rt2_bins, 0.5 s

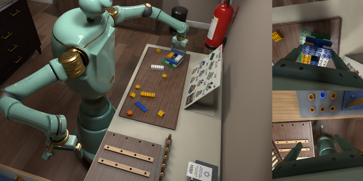R 157 -563 225, 0 0 -100, -99 -17 0, 110. L 495 530 82, 0 1 -100, 94 -33 -1, 95. Base. Camera 546 -927 1091, -18 68 -72, 96 28 2

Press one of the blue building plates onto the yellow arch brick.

0 128 128 128 128 128 128 0 127 128 123 128 128 128 58 128 128 128
